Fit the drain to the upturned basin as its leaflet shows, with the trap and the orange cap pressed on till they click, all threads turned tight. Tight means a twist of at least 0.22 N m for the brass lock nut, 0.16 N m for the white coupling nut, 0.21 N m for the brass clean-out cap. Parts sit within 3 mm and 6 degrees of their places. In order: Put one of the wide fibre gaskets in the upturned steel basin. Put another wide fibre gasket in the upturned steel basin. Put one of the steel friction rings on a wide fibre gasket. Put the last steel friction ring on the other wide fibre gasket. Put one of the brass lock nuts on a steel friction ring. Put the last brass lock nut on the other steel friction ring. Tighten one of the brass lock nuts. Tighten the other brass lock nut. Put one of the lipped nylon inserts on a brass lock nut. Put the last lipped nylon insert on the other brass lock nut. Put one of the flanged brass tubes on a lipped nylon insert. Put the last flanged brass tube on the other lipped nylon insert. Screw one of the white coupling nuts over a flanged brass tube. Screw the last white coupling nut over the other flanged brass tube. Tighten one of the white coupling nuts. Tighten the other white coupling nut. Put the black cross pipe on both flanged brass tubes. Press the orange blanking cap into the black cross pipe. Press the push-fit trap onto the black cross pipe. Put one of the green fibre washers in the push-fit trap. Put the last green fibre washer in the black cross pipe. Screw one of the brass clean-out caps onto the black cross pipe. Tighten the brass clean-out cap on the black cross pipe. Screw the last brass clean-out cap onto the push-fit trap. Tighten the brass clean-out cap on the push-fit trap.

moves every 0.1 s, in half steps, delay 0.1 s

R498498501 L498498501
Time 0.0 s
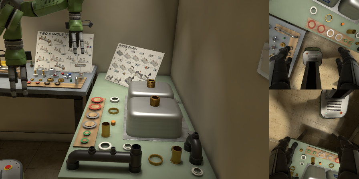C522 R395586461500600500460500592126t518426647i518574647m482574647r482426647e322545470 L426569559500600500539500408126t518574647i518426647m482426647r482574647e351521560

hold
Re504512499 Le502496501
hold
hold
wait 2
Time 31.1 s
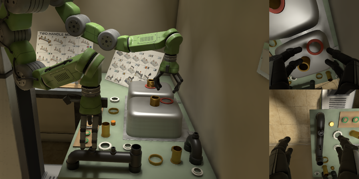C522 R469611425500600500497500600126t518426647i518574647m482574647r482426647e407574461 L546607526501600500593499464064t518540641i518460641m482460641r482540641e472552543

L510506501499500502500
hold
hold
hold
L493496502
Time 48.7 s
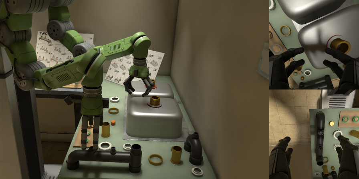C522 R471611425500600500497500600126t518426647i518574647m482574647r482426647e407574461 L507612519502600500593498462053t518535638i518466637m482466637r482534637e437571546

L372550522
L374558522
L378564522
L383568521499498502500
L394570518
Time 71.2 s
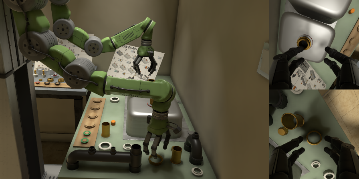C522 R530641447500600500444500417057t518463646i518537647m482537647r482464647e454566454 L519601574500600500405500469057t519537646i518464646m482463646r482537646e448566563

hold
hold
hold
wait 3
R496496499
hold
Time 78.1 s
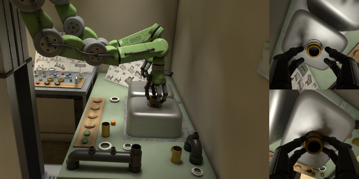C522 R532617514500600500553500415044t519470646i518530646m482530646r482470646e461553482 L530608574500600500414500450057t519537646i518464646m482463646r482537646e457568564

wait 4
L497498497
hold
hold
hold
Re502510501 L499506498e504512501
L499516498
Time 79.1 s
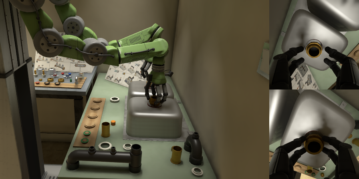C522 R532617514500600500553500415044t519470646i518530646m482530646r482470646e461553482 L530608574500600500414500450057t519537646i518464646m482463646r482537646e457568564

L499528498
Ri501481495m501482496r501519495 L499534498t500497500i500502500m500502500r500498500
L497530497t500492500i500508500m500508500r500492500
L498518499t500488500i500512500m500512500r500488500
L498508499t500489500i500511500m500511500r500488500
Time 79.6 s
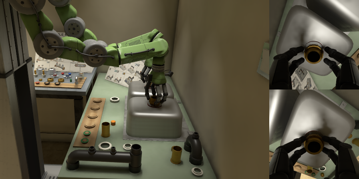C522 R532617514500600500553500415044t519470646i518530646m482530646r482470646e461554482 L530616574500600500414500450053t519534646i518465646m482465646r482535646e456572564

Ri501481495m501482495r501519495 Lt499500500i500502500m500502500r500499500
Lt499497498i500506498m500507498r500494498
Lt500493498i500512497m500513497r500489497
R499500498500508500500t499511497i501482495m501483495r501518495 L496502499500506500500t500493498
R499500498500548500500t499510498i501484496m501485496r501516496 L496500499500546500500i500511498
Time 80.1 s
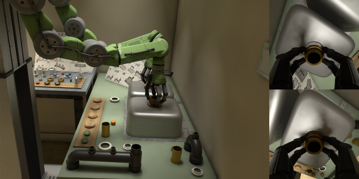C522 R532617514500600500552500415044t519470646i518530646m482530646r482470646e461554482 L530617574500600500413500450044t519530646i518470646m482469646r482531646e456572564

R499500498500592500500t499509498i501485496m501486497r501515496 L496500499500590500500
R499500498500612500500t500509498i501486497m501487497r501514497 L496500499500608500500
R499500498500616500500t500508498i501487497m501488497r501514497 L498500499500612500500
R499500498500616500500i501488497m501488497r501513497 L499500498500612500500
R499500498500616500500i501488497m501489497r501513497 L499500498502612501500
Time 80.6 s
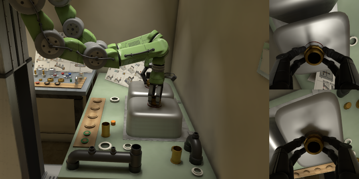C522 R532617514500600500466500406044t518469646i518530646m482530646r482469646e461557482 L530617574500600500406501534043t519530646i518470646m482469646r482531646e455571564

R499500498500618500500i501488497m501489497r501513497 L499500498502612501500
R501500498500618500500i501488497m501489497r501513497 L499500498500612500500
R501500498500616500500i501488498m501489498r501513497 L499500498500612500500
R499500498500616500500i501488497m501488497r501512497 L499500498500612500500
R499500498500616500500i501488497m501488497r501512497 L499500498500610500500
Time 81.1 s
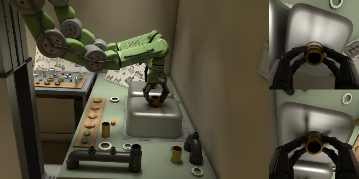C522 R532617514500600500401500488045t518470646i518530646m482530646r482470646e462560482 L530617574500600500483500599043t519530646i518471646m482470646r482531646e455570564

R499500498500616500500t500507499i501488497m501488498r501512497 L499500498500612500500
R499500498500616500500i501488498m501488498r501512498 L499500498502612501500
R499500498500616500500i501488498m501488498r501512498 L499500496501612498500
R499500498500616500500i501488497m501488497r501512497 L499500496500612500500
R499500498500618500500i501487497m501488497r501512497 L499500496500612500500i500509498m500510498
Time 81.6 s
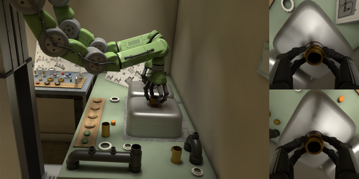C522 R532617514500600500444501583045t519470646i518530646m482530646r482470646e462562482 L530617574500600500578500563044t519530646i518471646m482470646r482531646e455568564

R499500496502618501500i501488497m501488497r501512497 L499500496500612500500
R499500496501616498500i501488497m501489498r501512497 L499500496500612500500
R499500498501616498500i501488497m501489497r501512497 L499500496501612498500
R499500498500616500500i501488497m501488497r501512497 L497500495501612498500
R499500496502616501500i501488497m501488497r501512497 L497500495500612500500
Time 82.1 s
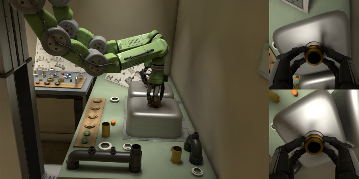C522 R532617514500600500549500587045t519470646i518530646m482530646r482470646e462564482 L530617575500600500593500463044t519530646i518470646m482470646r482531646e454565564

R499500498501616498500i501488497m501489497r501512497 L497500495500612500500
R497500497501616498500i501488497m501489498r501512497 L497500495500612500500
R497500497501608498500i501488497m501489498r501512497 L497500495500612500500
R499500498500568500500i501488497m501489498r501512497 L495500494500610500500
R499500498500524500500i501488498m501489498r501512498 L495500494500604500500
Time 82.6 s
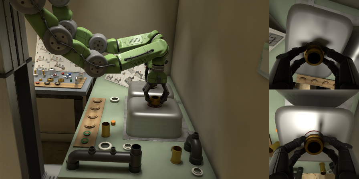C522 R532617514500600499600500503045t519470646i518530646m482530646r482470646e462565482 L530617574500600500513500401044t519530646i518470646m482469646r482531646e454562563

Ri501488498m501489498r501512497 L497500497500564500500
Ri501488498m501489498r501512497 L497500497500522500500
Ri501488497m501489497r501513497
Ri501488497m501489497r501512497
Rt500506498i501491498m501492498r501509498 Lt500495499i500508498m500509498r500492498
Rt500502500i500497500m500497500r500503500 Lt500498500i500503500m500503500r500497500
Rt500499500i500501500m500501500r500499500 Lt500501500i500499500m500499500r500501500
Rt500499500i500501500m500501500r500499500 Li500499500m500499500r500501500
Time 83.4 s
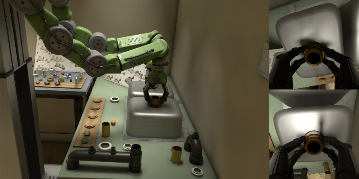C522 R532617514500600500600500498046t519469646i518531646m482530646r482469646e462565482 L530617574500600500474500403045t519530646i518469646m482468646r482531646e454560563

R499500498500492500500t500498500i500502500m500502500r500498500 L497500497500492500500t500502500i500498500m500498500r500502500
R499500498500452500500t500498500i500502500m500503500r500498500 L497500497500452500500t500503500i500498500m500498500r500503500
R499498498500410500500t500496500i500504500m500504500r500497500 L499498498500410500500t500504500i500497500m500497500r500504500
R496498499500390500500i500503500 L498496499500390500500i500497500m500497500r500503500
R498496499500384500500t500498500 L498496499500386500500m500498500
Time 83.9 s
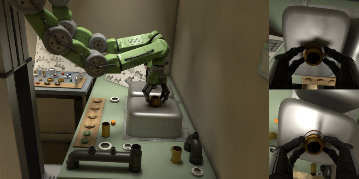C522 R532617514500600499590500543053t519465646i518534646m482534646r482466646e462565482 L530617574500600500520500402052t519534646i518465646m482465646r482535646e454562563

R498498499500384500500m500502500 L498498499501388498500t500501500
R498498499500384500500i500501500r500499500 L498498499500388500500t500501500
R499498498500386500500 L498498499500386500500r500501500
R499498498500386500500 L499498498500386500500
R497500497500384500500 L497500497500388500500t500501500
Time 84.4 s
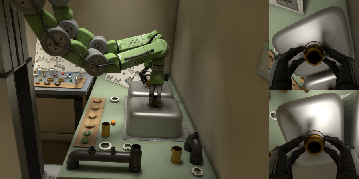C522 R532617514500600500504500600056t519464646i518536646m482536646r482464646e462564482 L530617574500600500596500471055t519536646i518464646m482464646r482536646e454565563

R496498499500384500500 L498498499500386500500
R498498499500386500500 L498498499500386500500
R498498499500386500500 L498498499500386500500
R499500498500384500500 L499498498500388500500
R499498498498384499500 L499496498500388500500
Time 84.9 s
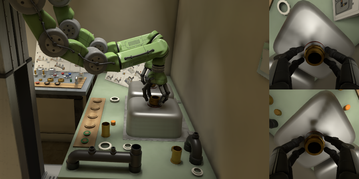C522 R532617514500600500413500549056t519464646i518536646m482536646r482464646e462562482 L530617574500600500571500570056t519536646i518464646m482464646r482536646e454568564

R498498499498386499500 L498498499500386500500
R496498499500386500500 L498498499500386500500
R496498499500384500500 L498498499500388500500
R499498498500384500500 L497500497500388500500
R498498499500386500500 L499498498500386500500
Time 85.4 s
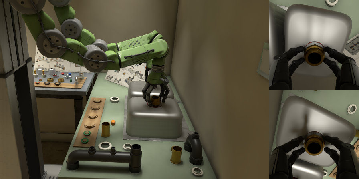C522 R532617514500600499416500445056t519464646i518536646m482536646r482464646e461560482 L530617574500600500473500596056t519536646i518464646m482464646r482536646e455570564

R499498498500386500500 L498498499500386500500
R499498498500384500500 L498498499500388500500
R496498499500384500500 L498498499500388500500
R496498499500386500500 L497498497500386500500
R499500498500386500500 L496498499500386500500
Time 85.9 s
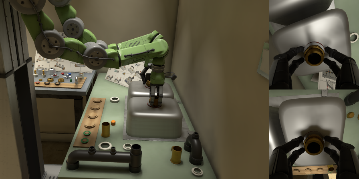C522 R532617514500600500510500401056t519464646i518536646m482536646r482464646e461557482 L530617574500600500402500522056t519536646i518464646m482464646r482536646e455571564

R499500498500386500500 L498498499501386498500
R498498499500392500500t500503500i500497500m500498500r500503500 L499498498500394500500t500498500i500503500m500503500r500498500
R498498499500432500500t500508500i500492500m500492500r500508500 L499496498500436500500t500492500i500508500m500508500r500492500
Rt500512500i500488500m500488500r500512500 L498498499500478500500t500488500i500512500m500512500r500488500
Rt500507500i500493500m500492500r500507500 Lt500495500i500504500m500504500r500496500
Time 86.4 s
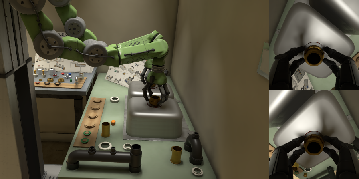C522 R532617514500600500581500441048t519468646i518532646m482533646r482468646e461554482 L530617574500600500418500443048t519532646i518468646m482467647r482533646e456572564

R499498498500510500500t500501499i500497499m500498499r500504499 L496498499500508500500t499500500i500503500m500505499r500497500
R499498498500548500500t500505498i500492498m500493498r500509498 L496500499500548500500t499497499i500508498m500510498r500492498
R499498498500590500500t500508498i500488497m500489497r500513497 L497500497500590500500t500495498i500512497m500513497r500489497
R499498498501612498500i500489497m500490498 L497500497500610500500t500494498
R499498498501616498500 L496498499500614500500
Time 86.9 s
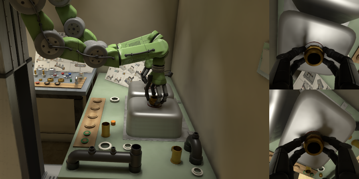C522 R532617514500600499546500411044t519470646i518529646m482530646r482469647e461555482 L530617574500600500401500484044t519530646i518470646m482469647r482531646e456572564

R499498498500616500500 L496498499500614500500i500510498
R499498498500616500500r500512497 L499498498500614500500
R499498498501616498500 L499498498500614500500
R499498498501614498500 L499498498500614500500
R499498498500614500500 L499498498500612500500r500489498
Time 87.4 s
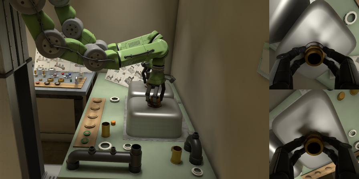C522 R532618514500600500442500418043t519470646i518530646m482530646r482470646e461559482 L530617574500600500439500580043t519530646i518471646m482469646r482531646e455571564

R499498498500616500500 L499498498501612498500i500509498
R499498498500616500500 L499498498501614498500
R499498498500616500500 L499498498500614500500
R499498498500616500500 L499498498502614501500
R499498498500614500500 L499498498500614500500
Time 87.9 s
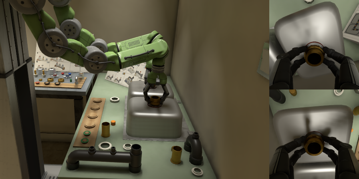C522 R532618514500600500401500514043t519470646i518530646m482530646r482470646e462561482 L530618574500600500541500591043t519530646i518471646m482470646r482531646e455569564

R499498498500614500500 L499498498500614500500
R499498498501616498500 L499498496500614500500
R499498498501616498500 L499498496501614498500
R499498498500616500500 L499498496501614498500
R499498498500616500500 L499498496500614500500
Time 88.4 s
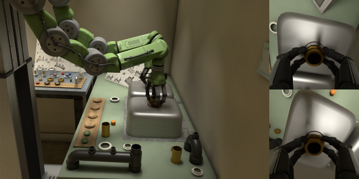C522 R532618514500600500466500594043t519470646i518530646m482530646r482470646e461563482 L530618574500600500600500507043t519530646i518471646m482470646r482531646e454567564

R499498498500614500500 L499498496500614500500
R499498498500614500500 L497498495500614500500
R499498498501616498500 L497498495500612500500
R499498498501616498500 L497498495500612500500
R499498498502616501500 L497498495500614500500
